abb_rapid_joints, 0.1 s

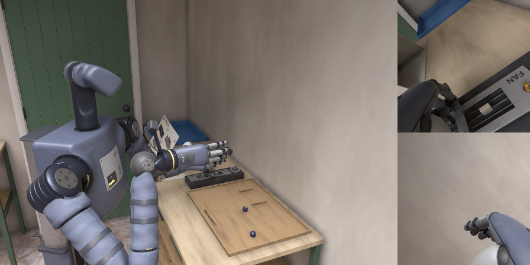R joints 44 15 -26 144 28 -79 105, 430 12 509, 21 97 -13, 97 -19 11, 96, tips 15 -12 123, 21 106 124, 4 106 125, -13 107 122, -28 104 102. L joints 11 31 32 74 -18 -93 83, 353 688 34, 6 4 -100, 54 -84 -1, 16, tips 17 -25 104, 17 -69 106, 6 -43 74, -10 -40 66, -22 -40 60. Torso joints 774. Base. Camera 555 -851 871, -16 92 -35, 98 17 0
T_ROB_R: MoveAbsJ [43.7,14.6,-26.2,143.7,28.5,-79.4,104.9], vmax, fine, tool0;
T_ROB_R: g_MoveTo 96.0;
T_ROB_R: Set_thumb [14.9,-12.0,123.1];
T_ROB_R: Set_index [21.1,105.6,124.2];
T_ROB_R: Set_middle [3.9,106.3,125.3];
T_ROB_R: Set_ring [-12.6,106.7,121.6];
T_ROB_R: Set_little [-28.1,104.4,102.2];
T_ROB_L: MoveAbsJ [11.2,30.7,31.6,74.3,-17.7,-93.5,83.3], vmax, fine, tool0;
T_ROB_L: g_MoveTo 16.1;
T_ROB_L: Set_thumb [16.7,-25.3,104.5];
T_ROB_L: Set_index [17.1,-69.5,106.1];
T_ROB_L: Set_middle [5.8,-43.4,74.1];
T_ROB_L: Set_ring [-9.9,-40.1,65.7];
T_ROB_L: Set_little [-21.6,-39.5,59.6];
Set_torso [774.5];
Set_base [0.0,0.0,0.0];

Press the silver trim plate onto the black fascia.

T_ROB_R: MoveAbsJ [44.3,13.9,-27.1,142.9,27.8,-79.7,105.0], vmax, fine, tool0;
T_ROB_L: MoveAbsJ [11.6,30.6,31.2,71.4,-17.6,-91.8,83.7], vmax, fine, tool0;
T_ROB_L: g_MoveTo 15.9;
T_ROB_L: Set_thumb [16.7,-26.3,105.5];
T_ROB_L: Set_index [17.1,-67.5,107.1];
T_ROB_L: Set_middle [5.8,-43.3,73.1];
T_ROB_L: Set_ring [-9.9,-40.0,65.3];
T_ROB_L: Set_little [-20.6,-39.5,58.6];
Set_torso [773.4];
Set_base [0.2,0.0,0.0];
